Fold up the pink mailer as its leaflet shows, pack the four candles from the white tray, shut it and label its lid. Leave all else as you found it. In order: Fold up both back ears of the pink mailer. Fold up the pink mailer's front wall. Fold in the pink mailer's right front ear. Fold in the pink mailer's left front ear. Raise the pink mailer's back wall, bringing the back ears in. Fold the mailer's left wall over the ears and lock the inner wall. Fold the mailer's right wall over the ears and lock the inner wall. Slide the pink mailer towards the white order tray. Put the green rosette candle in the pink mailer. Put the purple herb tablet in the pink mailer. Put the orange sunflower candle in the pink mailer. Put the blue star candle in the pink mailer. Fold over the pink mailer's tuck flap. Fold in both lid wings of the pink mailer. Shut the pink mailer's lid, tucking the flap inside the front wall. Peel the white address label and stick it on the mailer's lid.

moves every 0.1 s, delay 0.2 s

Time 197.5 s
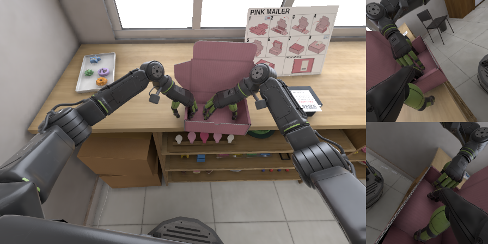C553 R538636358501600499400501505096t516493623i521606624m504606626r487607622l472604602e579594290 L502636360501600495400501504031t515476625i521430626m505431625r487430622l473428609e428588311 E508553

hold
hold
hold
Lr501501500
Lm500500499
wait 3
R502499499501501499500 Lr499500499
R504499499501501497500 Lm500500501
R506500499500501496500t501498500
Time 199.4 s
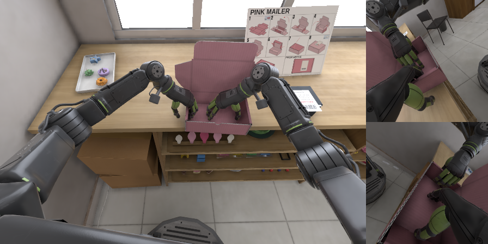C553 R543636358509600499401509508093t517499624i521606624m504607625r487607622l472604602e581594289 L502636360501600495400501504032t515476625i521430626m505429626r487429622l473428609e428588311 E508553

R508499498500500498500
R508499499500500498500 Li499503500m500504499r500504499
R509499499500500498500
R509499498 Lr500505499
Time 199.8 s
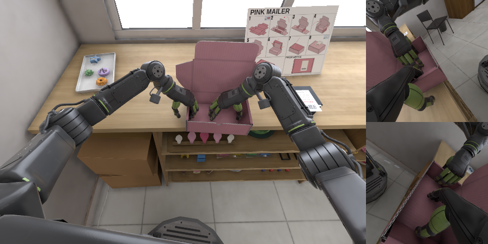C553 R545636358511599499401511508088t517503625i521606624m504607625r487607622l472604602e582593289 L503636360501600495400501504033t515476625i521429625m504429626r487428622l473427610e428588311 E508553

Li500504499m499506498
Li500505499r501506499
Rt501485498 Lm500507498l499501499
Li500505499r501507498
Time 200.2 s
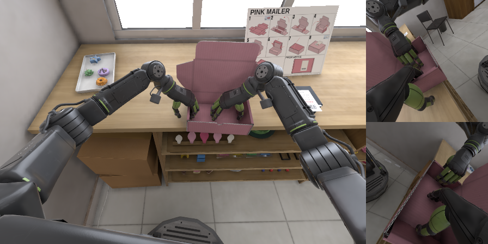C553 R546636358512599499401512508084t517507625i521606624m504606625r487607622l472604602e583593289 L503636360501600495400501505033t515476625i521429626m503429626r488428622l472427610e428588311 E508553

Rt502485498 Li500506499l500502499
Lm500507498
Lr500507498
Lm500507498
Li500505499
Lm500507498l500501501
Lm501507498
Lm501507497
Rt501483498m499500500
Lm500507497
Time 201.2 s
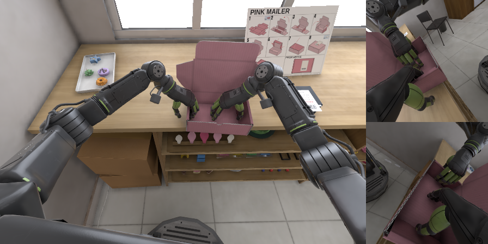C553 R546636358512599499401512508083t518508625i521606624m504607625r487607622l472604602e583593289 L503636360501600495400502505031t515476625i521431625m504431625r487430621l472429610e429588311 E508553

R505500499
R507500499499500498500t501483497
R509499498498500497500 Li499505499l500500499
R511499498498500497500m500499500
R511500499499500497500t501481498 Lm500507498
R511500498499500496500t501479498m501499500
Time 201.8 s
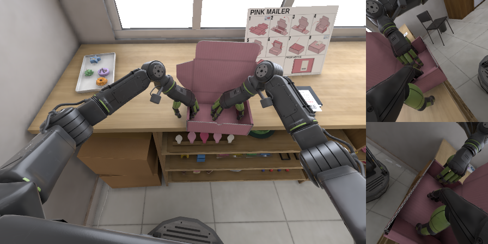C553 R547636358513599498401514507081t518510624i521606624m503607625r487607622l472604602e583592290 L503636360501600495400502505031t515476625i521431625m504430625r487430621l472429609e429588311 E508553

R512500498499500496500m501500500 Lr501507499
R513500498500500497500t500477497
R513500498500500497500t500475497 Li500506498
R513499497499501496500t500473497 Ll500501501
